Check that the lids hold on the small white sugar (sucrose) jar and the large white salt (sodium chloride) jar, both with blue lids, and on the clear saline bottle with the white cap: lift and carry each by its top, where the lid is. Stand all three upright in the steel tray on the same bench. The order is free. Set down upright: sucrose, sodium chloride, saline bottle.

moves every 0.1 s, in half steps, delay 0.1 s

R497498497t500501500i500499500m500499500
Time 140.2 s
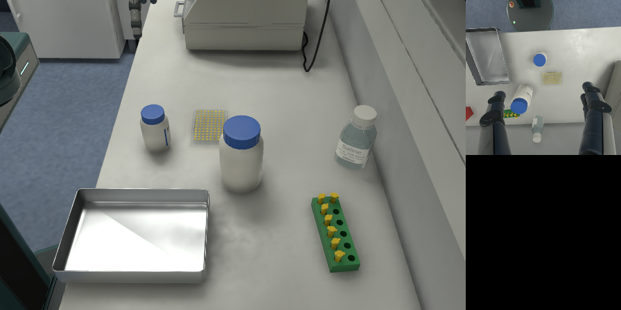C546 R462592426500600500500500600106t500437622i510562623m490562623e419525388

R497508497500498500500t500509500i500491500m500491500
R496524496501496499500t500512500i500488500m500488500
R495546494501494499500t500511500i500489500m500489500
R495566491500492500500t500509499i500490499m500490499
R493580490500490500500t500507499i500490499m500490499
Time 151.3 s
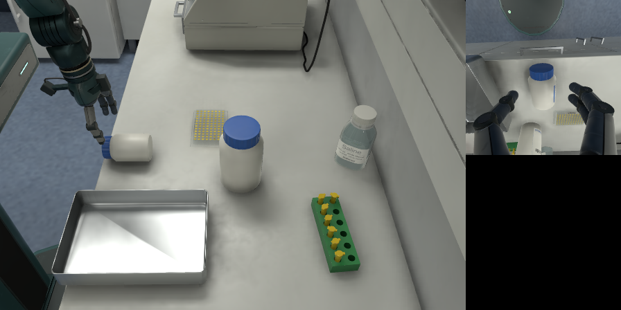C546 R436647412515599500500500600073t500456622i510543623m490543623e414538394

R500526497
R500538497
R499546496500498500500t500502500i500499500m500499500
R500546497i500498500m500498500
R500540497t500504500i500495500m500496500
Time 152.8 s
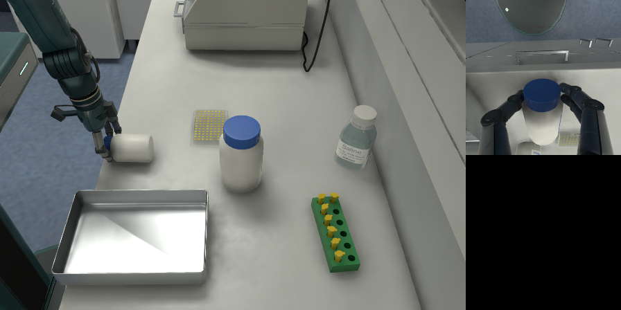C546 R436663412515599500499500600048t500468623i510529623m490532624e415553397

Rt500522493i500487496m500483496
Rt500525491i500483495m500480495
Rt500527491i500480495m500477494
hold
Rt500525492
hold
R500490497
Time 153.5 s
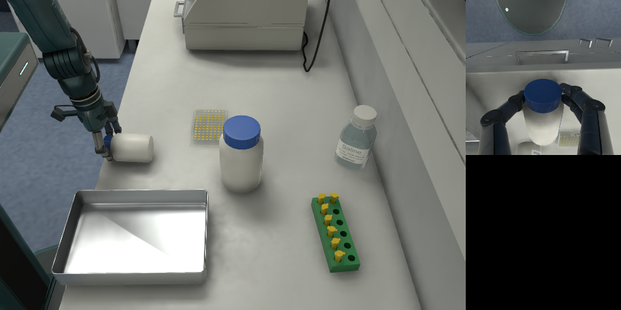C546 R436663412515599500499500600045t500471622i510528623m490531623e415553397

R501476499
R504454499
R504428499
R506422495498502507500
R507434490499502517500e543430493
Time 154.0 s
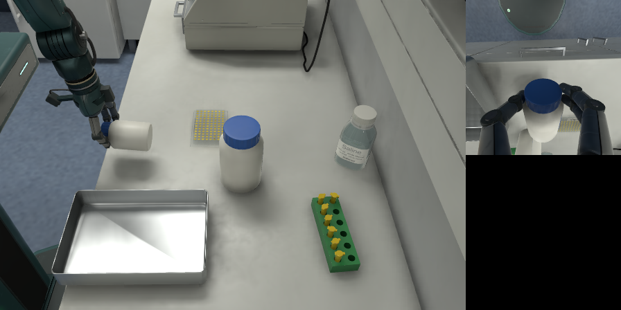C546 R437647411511599500500500600045t500471622i510528623m490531623e418539395

R507454490499502523500e543450496
R505470487499504525500e533476488
R501476483500504530500e527494483
R498478477502504534500
R502480473502504537500
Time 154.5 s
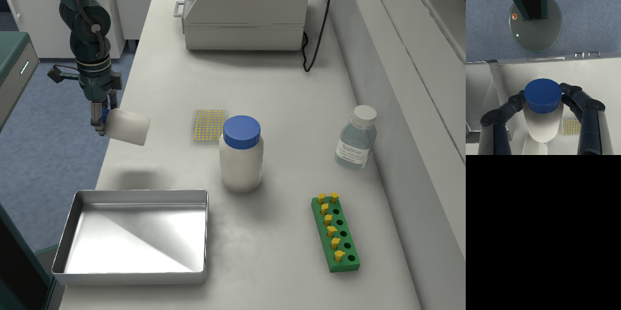C546 R438640407482598501503500600045t500471622i510528623m490531623e426532390

R505482470502504537500
R507484469502506537500
R507486466502506537500
R506486462502504537500
R504488461502504537500
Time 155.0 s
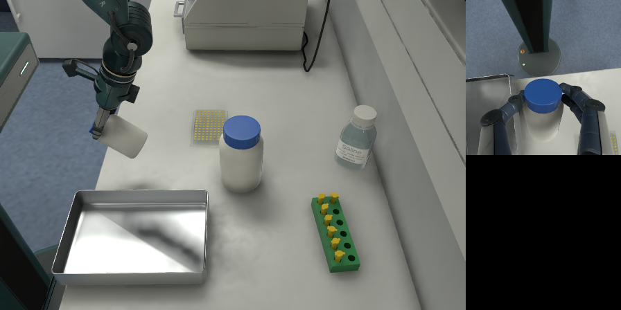C546 R440635398449586504508500600045t500471622i510528623m490531623e438538384

R504490461503504535500
R506490459503504535500
R506490456503506535500
R503492456503506535500
R503494456503504535500
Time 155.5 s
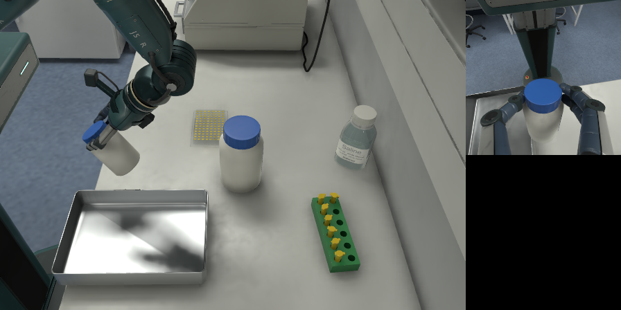C546 R441633387425566510513500599045t500471622i510528623m490531623e451548377

R504496455504504537500
R504498452504504537500
R503498451504504537500
R502498452506504536500
R500500453507504534500
